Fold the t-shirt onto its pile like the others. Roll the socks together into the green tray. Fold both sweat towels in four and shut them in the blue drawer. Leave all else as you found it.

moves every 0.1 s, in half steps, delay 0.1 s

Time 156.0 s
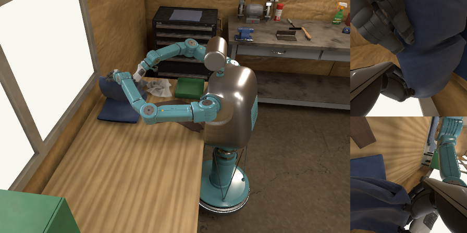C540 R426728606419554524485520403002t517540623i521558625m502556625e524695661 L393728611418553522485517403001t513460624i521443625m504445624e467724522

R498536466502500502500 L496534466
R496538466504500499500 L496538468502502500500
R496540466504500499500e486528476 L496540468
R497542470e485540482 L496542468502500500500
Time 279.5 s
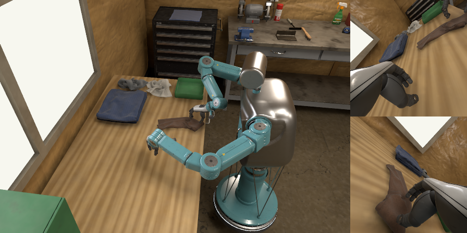C540 R534777574485598510418482554050t515514624i521580626m504579625e548707622 L471770500500600500544500410031t515476624i521430625m504430625e538727437

R513510494499516496500
R507506496499510498500
R503502497
R502500499500502500500
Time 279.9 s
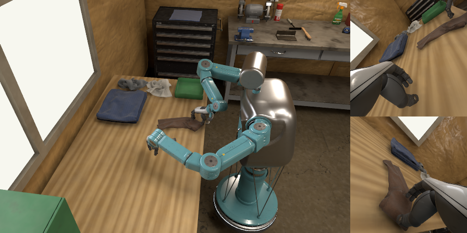C540 R537778573488599510424484563050t515514624i521580626m504579625e546709617 L471770500500600500544500410031t515476624i521430625m504430625e538727437

R500500500
hold
hold
R500504500
R500508500
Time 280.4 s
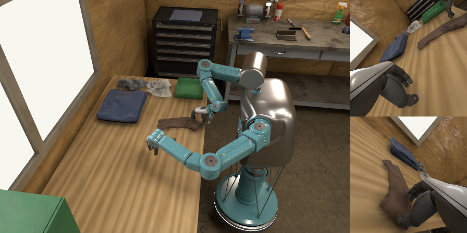C540 R537779573488599510424484564050t515514624i521580626m504579625e546709617 L471770500500600500544500410031t515476624i521430625m504430625e538727437

R500514500
R500520500
R500522500
R500522500
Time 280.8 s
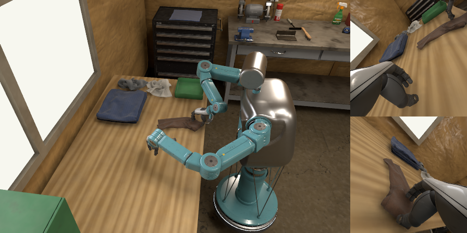C540 R537781573488599510424484564050t515514624i521580626m504579625e546711616 L471770500500600500544500410031t515476624i521430625m504430625e538727437

R500516500
R500510500
R500504500
hold
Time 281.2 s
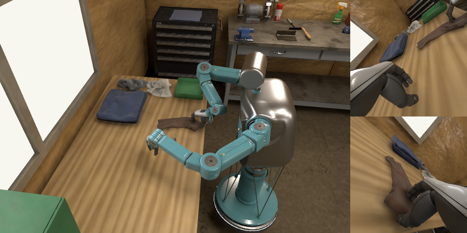C540 R537785573488599510424484564050t515514624i521580626m504579625e545714616 L471770500500600500544500410031t515476624i521430625m504430625e538727437

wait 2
R500502500
R500504500
R500506500
R498504501
